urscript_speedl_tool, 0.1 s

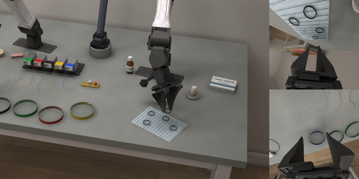R -547 960 1443, 5 100 3, 92 -3 -39, 75. L 140 1018 1246, 30 74 -60, 88 2 47, 25. Camera 1079, 1 60 80, 100 -2 0

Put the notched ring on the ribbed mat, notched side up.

speedl(in_tool([0.000, 0.000, 0.000, 0.00, 0.00, 0.00]), a=5) # right
rq_move(0) # right
speedl(in_tool([-0.003, -0.079, 0.061, 0.27, 0.03, 0.34]), a=5) # left
rq_move(174) # left
